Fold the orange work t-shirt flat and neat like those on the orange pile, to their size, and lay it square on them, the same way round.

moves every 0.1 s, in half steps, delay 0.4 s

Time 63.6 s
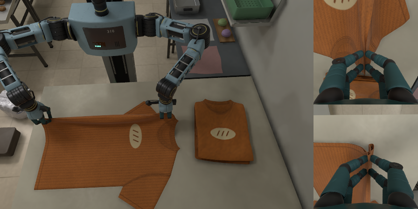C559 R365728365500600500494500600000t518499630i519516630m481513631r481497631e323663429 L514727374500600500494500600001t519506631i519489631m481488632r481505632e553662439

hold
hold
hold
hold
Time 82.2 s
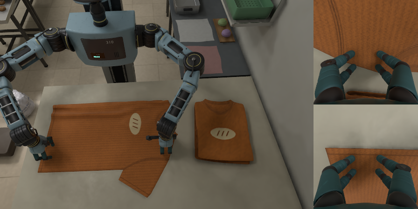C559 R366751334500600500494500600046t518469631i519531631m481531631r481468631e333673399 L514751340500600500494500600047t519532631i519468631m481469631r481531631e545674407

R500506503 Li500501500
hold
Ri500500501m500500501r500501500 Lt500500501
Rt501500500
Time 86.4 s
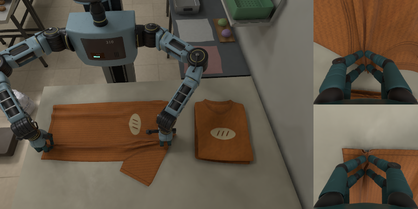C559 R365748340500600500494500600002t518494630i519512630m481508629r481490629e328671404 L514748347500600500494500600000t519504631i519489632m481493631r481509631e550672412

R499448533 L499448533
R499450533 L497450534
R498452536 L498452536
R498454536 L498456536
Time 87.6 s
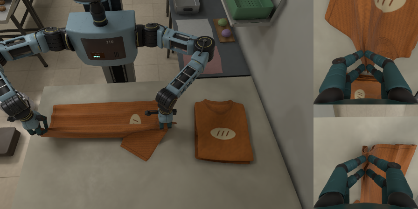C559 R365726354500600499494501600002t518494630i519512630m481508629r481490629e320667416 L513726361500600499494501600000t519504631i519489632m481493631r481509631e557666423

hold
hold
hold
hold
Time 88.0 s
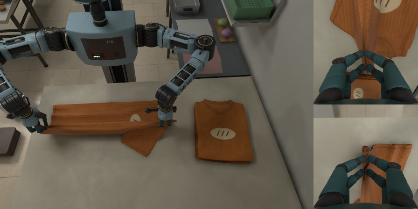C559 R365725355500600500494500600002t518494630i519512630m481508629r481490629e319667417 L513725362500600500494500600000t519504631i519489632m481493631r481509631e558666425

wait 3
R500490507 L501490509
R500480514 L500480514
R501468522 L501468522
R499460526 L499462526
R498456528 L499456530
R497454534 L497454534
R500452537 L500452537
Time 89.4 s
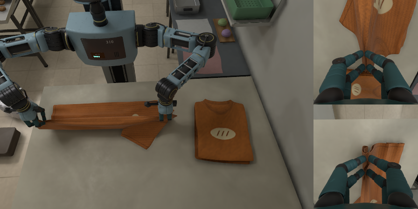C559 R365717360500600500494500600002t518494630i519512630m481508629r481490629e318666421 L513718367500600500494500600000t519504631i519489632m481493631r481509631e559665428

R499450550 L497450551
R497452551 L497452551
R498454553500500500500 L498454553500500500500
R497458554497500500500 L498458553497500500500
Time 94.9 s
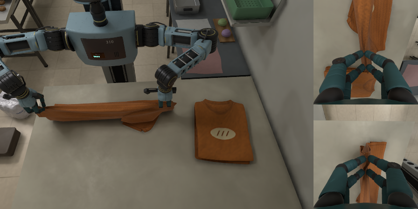C559 R364711373499600509494491599002t518494630i519512630m481508629r481490629e316666426 L512711380499600509495491599000t519504631i519489632m481493631r481509631e561664433

R502540462507500500500 L500540463506500501500
R503540463507500500500 L500540463507500500500
R502542464507500500500 L502542464507500500500
R502542464508500501500 L503542463508500501500
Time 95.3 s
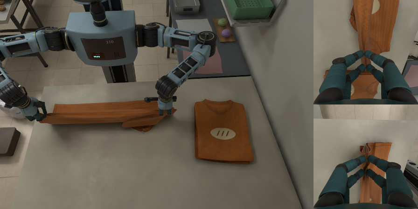C559 R364717367499599513494487599002t518494630i519512630m481508629r481490629e318666420 L513717374499599513495487599000t519504631i519489631m481493631r481509631e559664428

R500540463508500501500 L503540463508500501500
R500540463508500501500e534500454 L502540464508500501500
R502538464508500501500 L502540464509500499500
R502540464508500501500 L502540464509500499500
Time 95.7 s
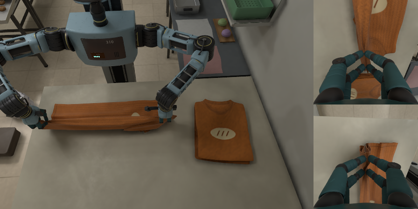C559 R365724361499599517494483598002t518494630i519512630m481508629r481490629e321666414 L513724367499598517495483598000t519504631i519489631m481493631r481509631e556665422

R502538464507502500500 L500540466507500500500
R501538467507502500500 L501538467508500501500
R501538467508500501500 L501538467508500501500
R501536470508500501500 L502536469507500500500
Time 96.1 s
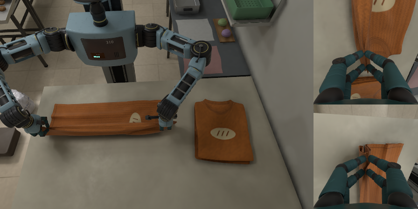C559 R365730355499597523494477597002t518494630i519512630m481508629r481490629e326666407 L513730361498597522495478597000t519504631i519489631m481493631r481509631e552667415

R502536472508500501500 L502536472507500500500
R501536474507500500500 L501536474507500500500
R501534474506500501500 L500534476507500500500
R503532476506500501500 L501534477506500501500
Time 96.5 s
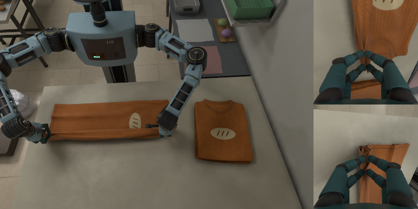C559 R365736349499596527495473596002t518494630i519512630m481508629r481491629e331668401 L513736356498596528495472596000t519504631i519489631m481493631r481509631e547669409

R501532477506500501500 L501532477504500499500
R500530480506500501500 L502532479504500499500
R502530482 L502528482504500499500
R501528484503500500500 L501526484504500499500
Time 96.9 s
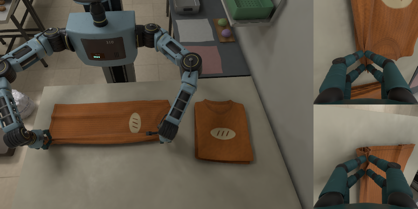C559 R365742344498595532495468595002t518494630i519512630m481508629r481491629e337671396 L513742351498595532495468594000t519504631i519489631m481493631r481509631e541673404

R502524486503500500500 L501524487503500500500
R502522489503500500500 L499522488503500500500
L500516493
R500508497
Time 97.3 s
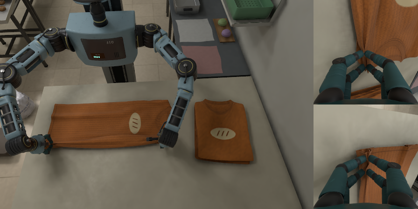C559 R365747341498593535495464593002t518494630i519512630m481508629r481491629e343674392 L514747348498594535495465593000t519504631i519489631m481493631r481509631e536676400

hold
hold
hold
hold
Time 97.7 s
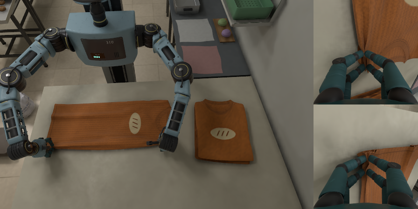C559 R366751338498593537495463593002t518495630i519512630m481508629r481491629e347677389 L514751345498593537495463593000t519504631i519489631m481493631r481509631e532679397

Rt501526483i500460471m500465473r500535474 L501498502t500472480i500543467m500541466r500459467
R500498503t500513491i500473483m500478485r500522486 Lt500486490i500529481m500527481r500473482
R498496501t500489500i500501498m500505499r500495499 L501496502t500511499i500500497m500496497r500502497
R500494500t500473501i500520501m500524502r500477502 L498494501t500527500i500479500m500475500r500523500
R500494500t501472501i500525501m500527502r500474502 L498494501t500529501i500473501m500471500r500527501
R501494502m500523502r500478502 L498494501t500522501i500476501r500523501
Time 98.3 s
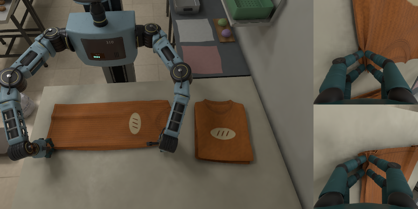C559 R366751338498593537495463593002t518494630i519512630m481508629r481491629e348677389 L514751345498593537495463593000t519505631i519489631m481493631r481509631e531679397

R501492502t500494500i500509500m500510500r500491500 L501494502t500507500i500490500m500490500r500510500
Rt500498501m500502500 L501492502r500502500
R500494503498500501500t500501501 L501492502497500500500t500498500
R500494503
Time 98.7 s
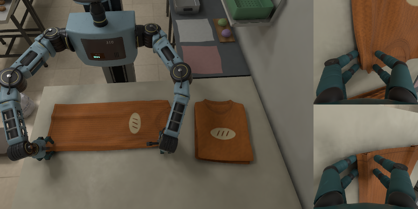C559 R366751338498593537495463593044t519469631i519529631m481529631r481471631e348677389 L514751345498593537495463593044t519531631i519471631m481471631r481529631e531679397

R500492503497500500500t500501500 L500494503
L500494503
R500494500r500501500
R500492500 L500494503e493490497
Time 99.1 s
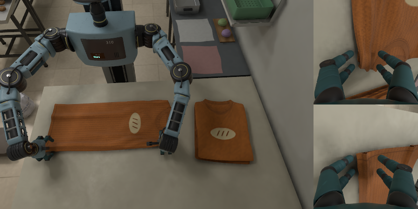C559 R366750338498593537495463593053t519465631i519534631m481535631r481465631e348677389 L514750344498593537495463593053t519534631i519466631m481466631r481534631e531678397

R500482500496500501500 L500486500496500501500e500486497
R502470499493500500500 L499476498493500500500
R502460499487500499500e481474511 L498464497487500499500
R503450498484500499500e476466517 L498456497487500499500
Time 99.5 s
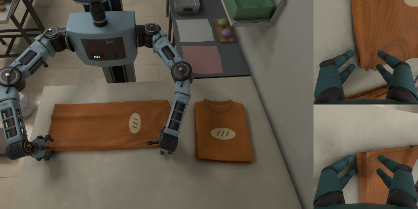C559 R366749338498593536495464593052t519466631i519534631m481534631r481466631e347676389 L514749344498593536495464593052t519534631i519466631m481466631r481534631e532678397

R503444500482502498500 L499450498484500499500
R505440504482502498500 L497446500484500499500
R507438507482506498500 L496442501482496498500
R509438513483508500500 L491440504482492498500
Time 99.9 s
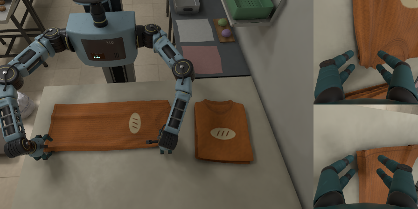C559 R366745337498595532495468595052t519466631i519534631m481534631r481466631e345674390 L514746344498595532495468595052t519534631i519466631m481466631r481534631e534675398

R512438521484510502500 L487440507482490498500
R515438528486512500500 L486438508483488497500
R521440537486512500500 L484440512484488499500
R523442543484512499500 L480440514484488499500
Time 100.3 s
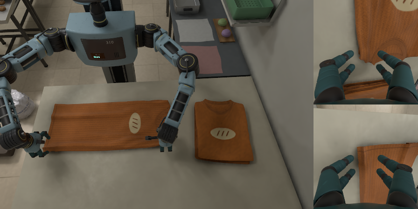C559 R367736337499598522496478597052t519466631i519534631m481534631r481466631e339668394 L513738343499597523494477597052t519534631i519466631m481466631r481534631e538670401

R525446549484510499500 L479442515484488499500
R526450553486510500500 L477446516484488499500
R527454555487510499500 L476450517486490498500
R524460554488510501500 L476454517486490498500
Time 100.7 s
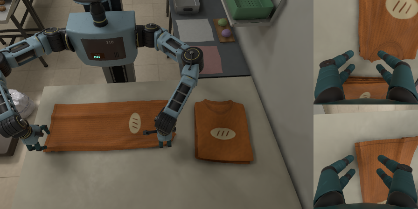C559 R369727341499599513502487599052t519466631i519534631m481534631r481466631e333664400 L511728344499599514487486598052t519534631i519466631m481466631r481534631e542665405

R524466551490508500500 L477460516489492498500
R521472547493506500500 L480466517490492500500
R514480534494504499500 L487476512
hold
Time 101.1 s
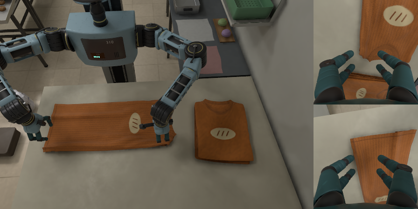C559 R373719348500600504508496600052t519466631i519534631m481534631r481466631e328662406 L507720346499600505481495598052t519534631i519466631m481466631r481534631e546661409

hold
hold
hold
hold
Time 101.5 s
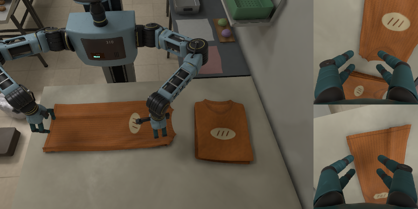C559 R376715355500600500511500599052t519466631i519534631m481534631r481466631e324661411 L504715348500600500477500597052t519534631i519466631m481466631r481534631e547659411

B500501500
B503509500
B509523500
L506502501500500500500 B514537499
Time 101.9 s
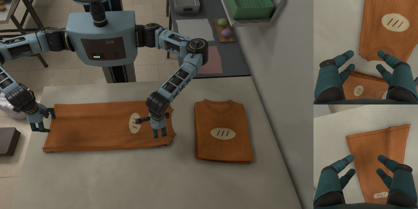C559 R376715355500600500512500599052t519466631i519534631m481534631r481466631e324661412 L504715348500600500477500597052t519534631i519466631m481466631r481534631e547659412

B517544499
B516542499
B512531500
B505515500
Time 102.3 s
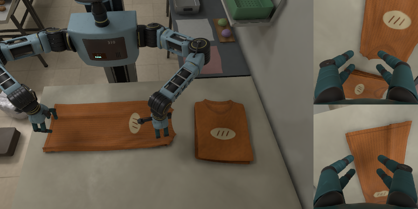C559 R381715354501600499512500599052t519466631i519534631m481534631r481466631e328661410 L508714346500600500477500597052t519534631i519466631m481466631r481534631e551659410

hold
hold
hold
hold
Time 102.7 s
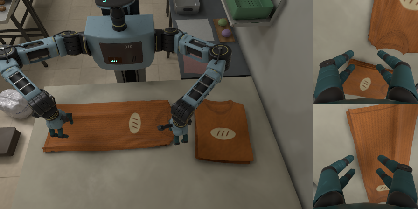C559 R399714348499600500512500599052t519466631i519534631m481534631r481466631e344661405 L527716340499600500477499597052t519534631i519466631m481466631r481534631e567659405

R509500499501500502500
L504500502
hold
hold
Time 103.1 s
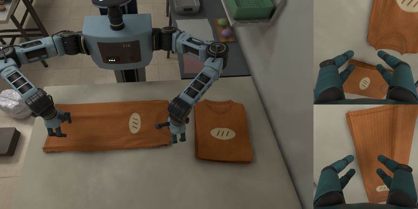C559 R396715349500600500512500599052t519466631i519534631m481534631r481466631e345661405 L524714341500600500477500597052t519534631i519466631m481466631r481534631e568659405

hold
hold
R501498502
hold
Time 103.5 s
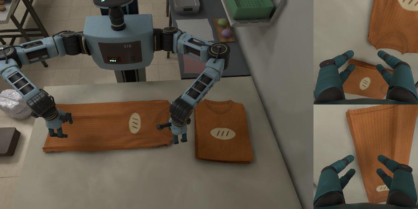C559 R397715349500600500512500599052t519466631i519534631m481534631r481466631e345661405 L525715341500600500477500597052t519534631i519466631m481466631r481534631e568659405

hold
R504502509500494500500 L488502504500494500500
R512506516500486500500 L478506503500490500500
R516510523500480500500 L465510503500484500500
R521512527500474500500 L458510503500480500500
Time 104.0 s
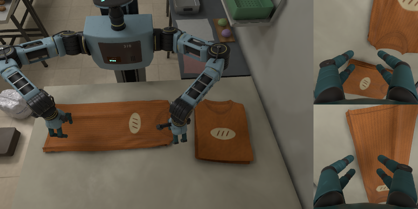C559 R397715349500600500512500599052t519466631i519534631m481534631r481466631e345661405 L525715341500600500477500597052t519534631i519466631m481466631r481534631e568659405

R522512531500472500500 L452512505500478500500
R526514533500468500500 L447512506500476500500
R528514536500466500500 L443514506498474501500
R529516538500464500500 L439516504498472501500
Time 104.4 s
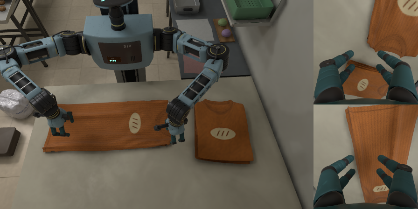C559 R399716351500600500505500600052t519466631i519534631m481534631r481466631e345661405 L522716341500600500472500596052t519534631i519466631m481466631r481534631e567659404

R531516540502464499500 L436516504498470501500
R532516541502462499500 L434518503500468500500
R533518543502460499500 L430518506500466500500
R533518546499458498500 L429518507500466500500e456496470
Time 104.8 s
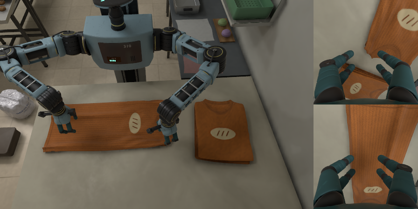C559 R403718355499600500488500599052t519466631i519534631m481534631r481466631e345662405 L513718342500600500460500591052t519534631i519466631m481466631r481534631e564659400

R534520547499456498500 L426518506498466501500e451494469
R536520548499456498500 L425520505498466501500
R536520548500454500500 L423520506498464501500
R536520548500454500500 L423520506498464501500
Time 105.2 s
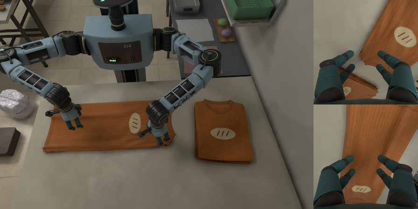C559 R408721361499600500468500595052t519466631i519534631m481534631r481466631e345663405 L503721342500600500444500583052t519534631i519466631m481466631r481534631e558659396

R538520549502454499500e514494485 L423522506498462501500
R538520549502454499500e513498484 L421522507500464500500
R538520549502454499500e518496480 L420522505500462500500
R539520548500454500500 L420520505498464501500
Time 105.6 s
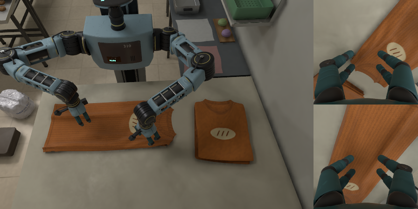C559 R413724369500600499446500584052t519466631i519534631m481534631r481466631e345663404 L491724343500600500430500571052t519534631i519466631m481466631r481534631e551658391

R538522549500454500500 L422520504498464501500
R538522549500454500500 L423520506498464501500
R536520548502456499500 L424520507500464503500
R535518546502456499500 L426520506498464501500
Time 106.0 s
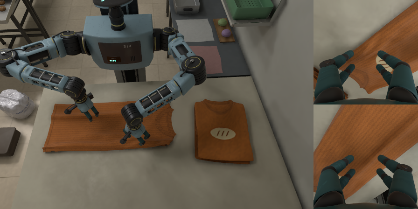C559 R419728376500600500427500568052t519466631i519534631m481534631r481466631e347663402 L479728343501600500417501555052t519534631i519466631m481466631r481534631e541659387

R535518546502458499500 L429518507498466501500
R536518543500458500500 L430518506498466501500
R535518542499460498500 L433518506498468501500
R532518541500462500500 L436516504498470501500
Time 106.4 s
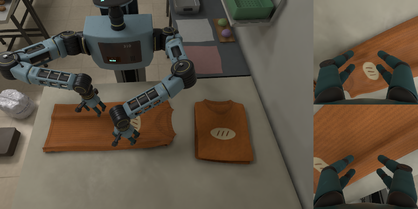C559 R425731383500600500412500548052t519466631i519534631m481534631r481466631e351663398 L466731344501600500407500538052t519534631i519466631m481466631r481534631e531661384

R531516540502464499500 L439516504498472501500
R528514536502466499500 L444516503498474501500
R527514535502468499500e533500477 L447514506498474501500
R526514530500470500500e530498476 L452512505498476501500
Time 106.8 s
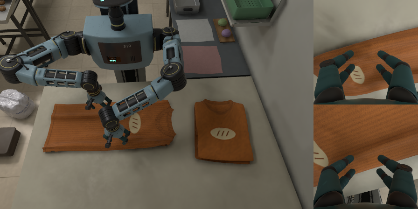C559 R430734390500600500404500527052t519466631i519534631m481534631r481466631e355663393 L455734344501600500402500520052t519534631i519466631m481466631r481534631e521663382

R524512527500472500500e529498479 L456512504498478501500
R523510523500476500500 L462510505500482500500
R517506517 L473506504500488500500
hold
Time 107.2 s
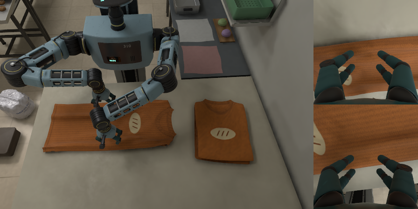C559 R434737395500600500400500509052t519466631i519534631m481534631r481466631e360664389 L446737344500600500400500506052t519534631i519466631m481466631r481534631e512665382

hold
hold
hold
hold
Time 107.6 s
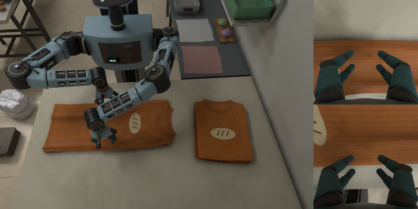C559 R437738398500600500400500496052t519466631i519534631m481534631r481466631e365664386 L440738345501600501400501496052t519534631i519466631m481466631r481534631e505668383

hold
L504500502
L506500501
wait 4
R501506502 L501504502
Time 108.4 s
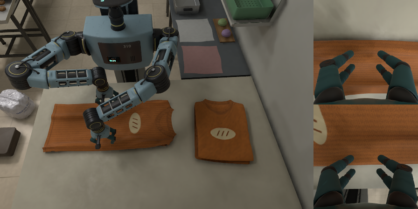C559 R438738398500600500400500496052t519466631i519534631m481534631r481466631e366664385 L440738345500600500400500496052t519534631i519466631m481466631r481534631e504668383

R500512503 L501510502
R500518503 L503518500
R500522503 L503522500
R501526504 L502526499
R500528503499498498500 L502528499
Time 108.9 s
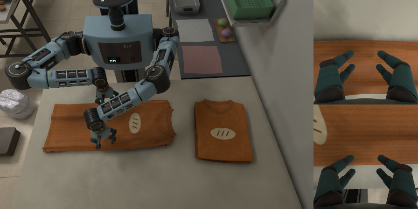C559 R438739398500600500400500496052t519466631i519534631m481534631r481466631e366664385 L440739345500600500400500496052t519534631i519466631m481466631r481534631e505668383

R501530502 L502530499
R501532502 L501532502
R501532502 L501532502
R501532502 L500532500
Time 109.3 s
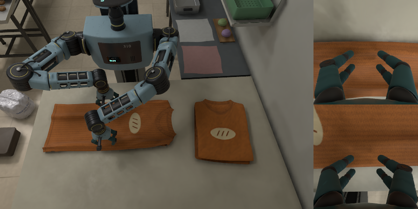C559 R437742399500600500400500496052t519466631i519534631m481534631r481466631e366666385 L440742344501600501400501496052t519534631i519466631m481466631r481534631e504670383

R501530502 L502530499
R501528502 L502528499
R501526502 L503524500
R501522502 L503520500
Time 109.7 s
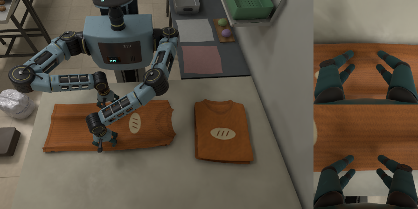C559 R437748398500600500400500495052t519466631i519534631m481534631r481466631e366669384 L440748344501600500400501496052t519534631i519466631m481466631r481534631e503673383

L503514500
hold
R501504502
hold
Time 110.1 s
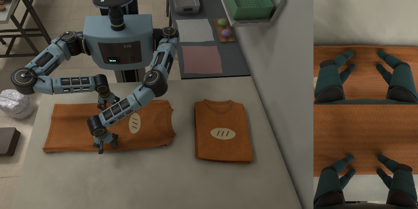C559 R437752398501600500400501495052t519466631i519534631m481534631r481466631e367671384 L440752344501600501400501496052t519534631i519466631m481466631r481534631e502675383

Rr500500501
Ri500499501
Rt500505500i500495500m500495500r500505500 Lt500495500i500505500m500505500r500495500
hold
Rt500505500i500495500m500495500r500505500 Lt500495500i500505500m500505500r500495500
Rt500505500i500495500m500495500r500505500 L501504502t500495500i500505500m500505500r500495500
Rt500505500i500495500m500495500r500505500 Lt500495500i500505500m500505500r500495500
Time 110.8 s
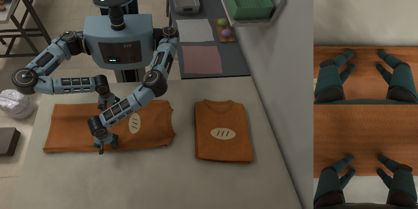C559 R437753398501600500400501495052t519466631i519535631m481535631r481466631e367672383 L440753344500600500400500496052t519534631i519466631m481466631r481534631e502676383

Rt500505500i500495500m500495500r500505500 Lt500495500i500505500m500505500r500495500
Rt500505500i500495500m500495500r500505500 Lt500495500i500505500m500505500r500495500
Rt500505500i500495500m500495500r500505500 Lt500495500i500505500m500505500r500495500
Rt500505500i500495500m500495500r500505500 Lt500494500i500505500m500505500r500495500
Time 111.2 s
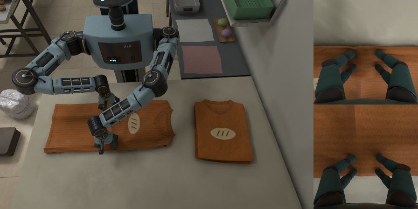C559 R437753398501600500400501495043t519471631i519530631m481530631r481471631e367672383 L440753343500600500400500496042t519528631i519470631m481469631r481530631e502676383

Rt500505500i500495500m500495500r500505500 Lt500494500i500505500m500505500r500495500
Rt500505500i500495500m500495500r500505500 Lt500494500i500505500m500506500r500495500
Rt500505500i500495500m500495500r500505500 Lt500494500i500505500r500495500
Rt500505500i500495500m500495500r500505500 Lt500494500i500505500m500505500r500495500
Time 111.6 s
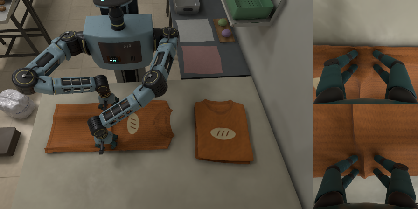C559 R437753398501600500400501495033t519476631i519526631m481526631r481475631e367672383 L440753343500600500400500496031t519522631i519475631m481473631r481527631e502676383

Rt500505500i500495500m500495500r500505500 Lt500494500i500505500m500505500r500495500
Rt500505500i500495500m500495500r500505500 Lt500494500i500505500m500505500r500495500
Rt500505500i500495500m500495500r500505500 Lt500494500i500505500m500505500r500495500
Rt500506500i500495500m500495500r500505500 Lt500494500i500505500m500505500r500495500
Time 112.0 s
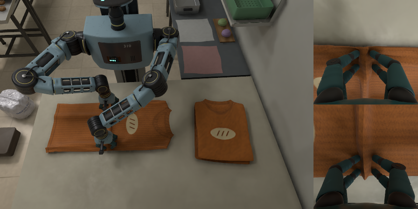C559 R437753398501600500400501495023t519482631i519521631m481521631r481481631e367672383 L440753343501600500400501496019t519515631i519480631m481478631r481522631e502676383

Rt500506500i500495500m500495500r500505500 Lt500493499i500506500m500505500r500495500
Rt500506500i500494500m500494500r500505500 Lt500493499i500506500m500506500r500495500
Rt500502500m500494500r500505500 Li500504499m500506500r500495500
Rt500500499i500498499m500493499r500505500 Lt500498499i500502499m500506500r500494500
